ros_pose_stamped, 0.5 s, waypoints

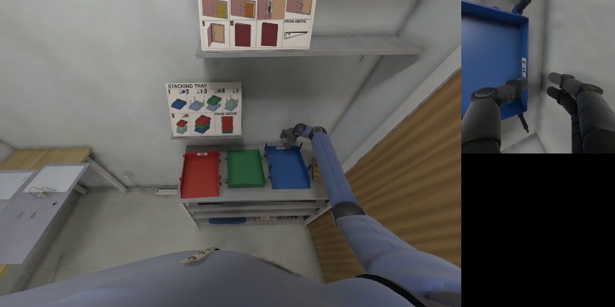R 992 -277 136, 50 8 -86, 85 14 50, 36, tips 0 -30 176, 15 28 178, -15 28 178. Base. Camera 137 2 979, 62 10 -78, 15 -99 -1
pose: {position: {x: 0.9915, y: -0.2767, z: 0.1362}, orientation: {x: 0.625, y: 0.735, z: 0.200, w: 0.168}}
gripper: {position: 0.0360}
thumb: {thumb_x: 0.0000, thumb_y: -0.0301, thumb_z: 0.1762}
index: {index_x: 0.0152, index_y: 0.0285, index_z: 0.1781}
middle: {middle_x: -0.0152, middle_y: 0.0284, middle_z: 0.1776}
base: {forward: 0.0000, left: 0.0000, turn_left: 0.000}

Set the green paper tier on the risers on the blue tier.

pose: {position: {x: 0.9899, y: -0.2746, z: 0.1384}, orientation: {x: 0.625, y: 0.735, z: 0.200, w: 0.170}}
gripper: {position: 0.0364}
thumb: {thumb_x: 0.0000, thumb_y: -0.0297, thumb_z: 0.1761}
index: {index_x: 0.0152, index_y: 0.0284, index_z: 0.1779}
middle: {middle_x: -0.0152, middle_y: 0.0288, middle_z: 0.1777}
base: {forward: -0.0435, left: 0.0668, turn_left: -0.020}
